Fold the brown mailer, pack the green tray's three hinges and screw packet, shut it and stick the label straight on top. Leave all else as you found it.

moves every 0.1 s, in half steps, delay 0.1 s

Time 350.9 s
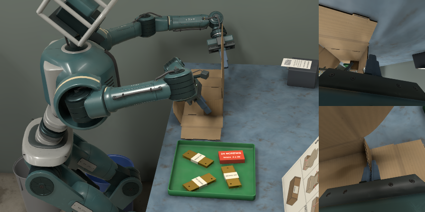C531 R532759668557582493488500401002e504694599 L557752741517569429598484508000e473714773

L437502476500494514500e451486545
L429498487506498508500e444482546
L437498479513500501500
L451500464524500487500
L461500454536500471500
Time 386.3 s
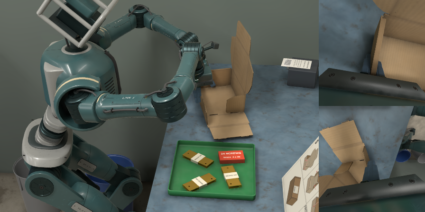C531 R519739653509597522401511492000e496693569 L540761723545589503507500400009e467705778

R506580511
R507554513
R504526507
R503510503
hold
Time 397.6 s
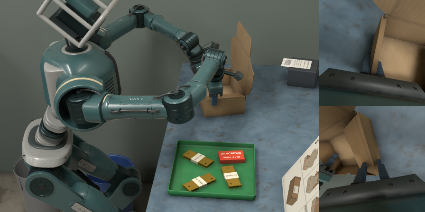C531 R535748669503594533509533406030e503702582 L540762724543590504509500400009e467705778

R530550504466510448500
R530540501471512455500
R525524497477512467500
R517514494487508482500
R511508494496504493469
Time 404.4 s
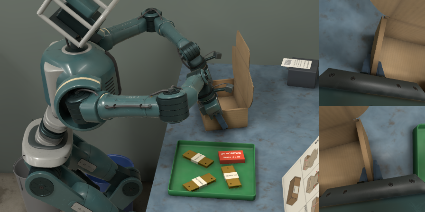C531 R544761644545589504508500400009e498696572 L541761700545589504507500400009e481705764

hold
hold
hold
hold
R499498499 L499500501
R490478499e494482497 L486476500
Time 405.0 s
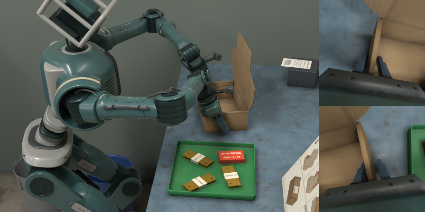C531 R544761642544590503507500400032e497696570 L541761697545589502505499400032e482705762

R477454498 L472446501
R463428498 L459416505499496501500
R462418494500502503510 L455404512494492506512
R475428474500506511500 L470408540482478516500e463462533
R496448452499510521500 L490420571469460529500
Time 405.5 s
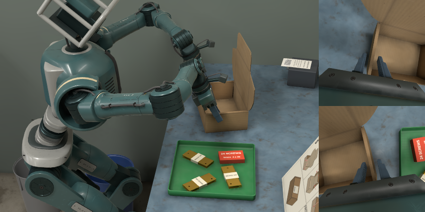C531 R537747641544590503507500400032e493689567 L533745698544590502508498400036e478697765

R518466429501514531500 L510430582458444540500
R528476416502516538500 L521440576451436545500
R525484413502520538500 L528454555456440541500
R512490421501524534519 L530468535460446536500
R491498428501530528500e485500481 L534476519460448536500
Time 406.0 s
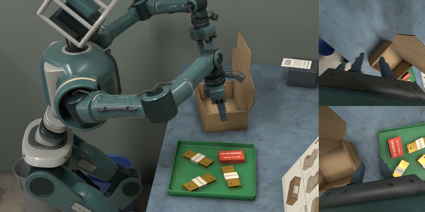C531 R541737623518598500493501400042e489688560 L535727716516597481558475422044e471695772

R473506435502536521500 L540478513458444538500
R452514446502542513500 L545478510458442540500
R434522453500546508500 L551478507456440541500
R417528459500550503500 L558480500457442539500
R414530465500550500500 L562484493460446536500
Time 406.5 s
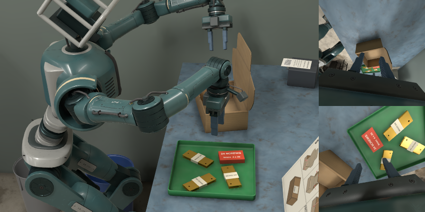C531 R532739606500600500460500409061e481690550 L546720720501585447595483474044e477697767

R433524475500540500500 L553492482469460526500
R459516485499526501500 L542498479482474516500
R481508493 L522500485493488507500
L508500494
R500500500501500501500
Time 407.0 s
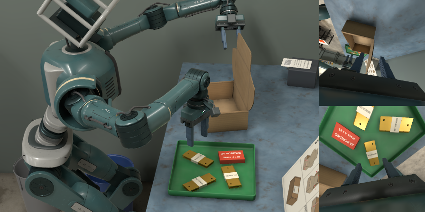C531 R517745600500600499434499425061e471694540 L558718716504571429600502507044e484699758

hold
hold
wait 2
L499500501
hold
hold
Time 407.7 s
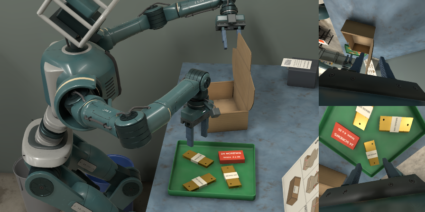C531 R517745600499600500434499425061e471694540 L558718716504571430600501507044e484699758

hold
R503532497e500502500
R506564497500498500500
R507574496
R504566496
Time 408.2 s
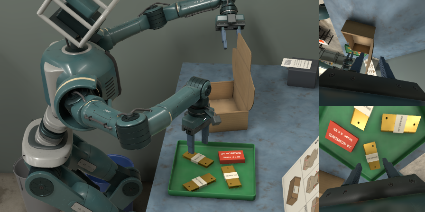C531 R518753600499600500435499424061e471696540 L558718716504571430600501507044e484699758

R501546499
R500526500499500499472
R500512500
R500504500500500500500 L499500499
hold
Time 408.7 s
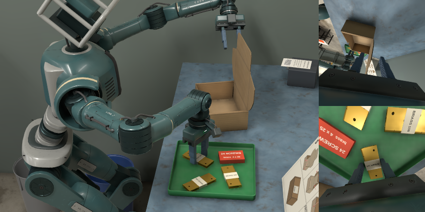C531 R518762599499600499434499424044e472699540 L558718716504571430600501507044e484699758

hold
hold
R500494500
R500474500500500500490
R504450501500498500500
R524432512500486500500
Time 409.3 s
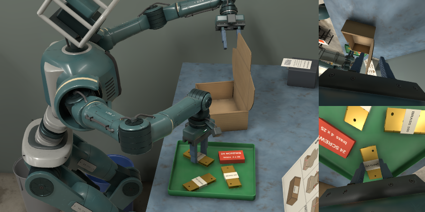C531 R518760599499600499434499424040e472699540 L558718716504571430600501507044e484699758

R547424523500472500500
R574428535500456500500e551464551 L501500501
R590436545500444500500e561462569
R588446559500446500500e564468581
R572456572500452500500
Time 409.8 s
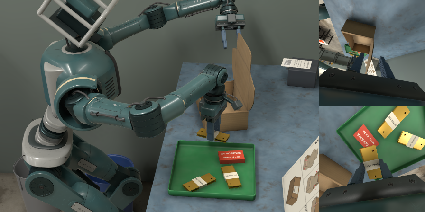C531 R533742606499600500461499408040e482691551 L558718716504571430600501507044e484699758

R550470587500460500500
R530484598500470497500
R512496611500480497500
R501504620501486499500
R494506627500488500500e529492597
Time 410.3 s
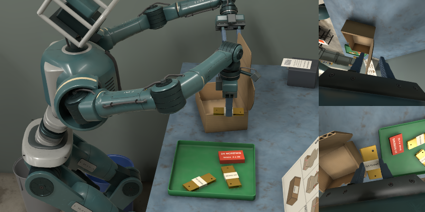C531 R544735631499600499493499400040e496687574 L558718716504571430600501507044e484699758

R491506627500490500500
R491506627501490499500
R491508627501490499500
R491508627500490500500
R493506623500490500500
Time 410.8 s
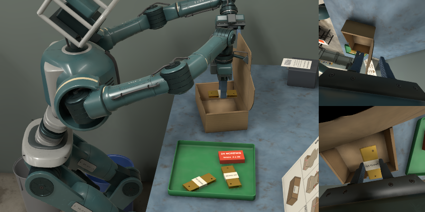C531 R542738665499600499503499400040e502687602 L558718716504571430600501507044e484699758

R493504593501492499500
R497502558501494499500
R499500524
hold
hold
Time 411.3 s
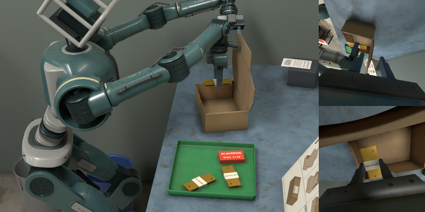C531 R541739687499600499510500400040e500690624 L558718716504571430600501507044e484699758

R501498499
hold
hold
R500526500
R499554501
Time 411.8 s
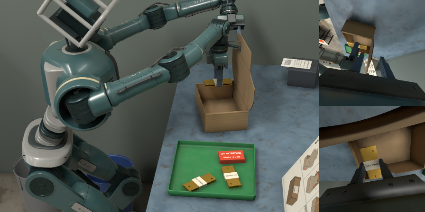C531 R541739687499600500509500400040e500690623 L558718716504571430600501507044e484699758

R499582501
R499592501
R497580500
R497554500e504520498
R500530500
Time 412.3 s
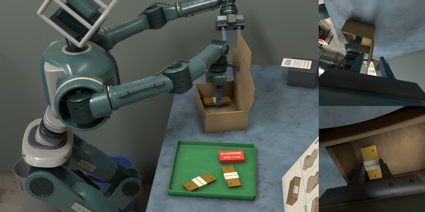C531 R540760687499600500509500400040e503700622 L558718716504571430600501507044e484699758

R500518500500500500511
R500508500
hold
hold
R499498501
R499470501
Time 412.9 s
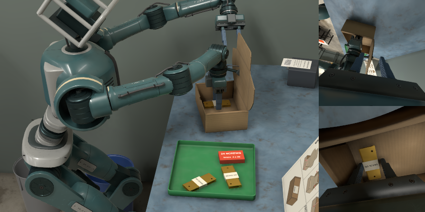C531 R540763687499600500509500400051e503701622 L558718716504571430600501507044e484699758

R500432500
R501396499
R501384487500502500510
R503414448500508500500
R506454404500516500500
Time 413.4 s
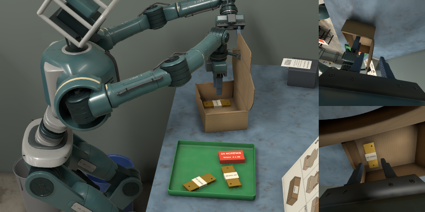C531 R540744686499600500509500400056e501692622 L558718716504571429600501507044e484699758

R510480377500520500500
R509490367500520500500e497480378
R507494363499522501500
R508494364499522501500
R508494364500522500500
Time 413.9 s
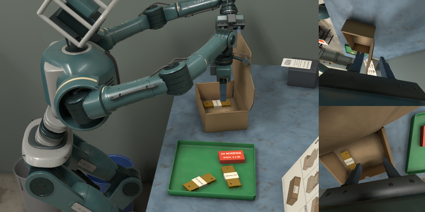C531 R543737655500600500491500400061e501686592 L558718716504571429600501507044e484699758

R508494364500522500500
R506498364499530501500
R503504367499540501500e457504415
R499510374500552500500
R495514384500562500500
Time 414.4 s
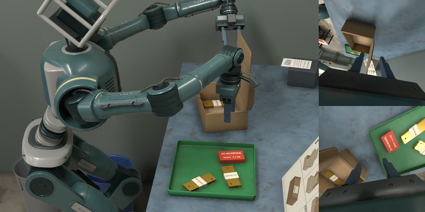C531 R545736618500600500465500406061e492687565 L558718716504571429600501507044e484699758

R492520390499574501500
R489524393499582501500
R486528393499588499500
R487528398499588499500e452514451
R490522424500568500500
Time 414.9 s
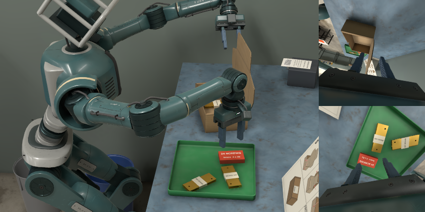C531 R542741588499600500413500451061e479692547 L558718716504571429600501507044e484699758

R493512452500542500500
R497506477499520501500
R498502493
hold
hold
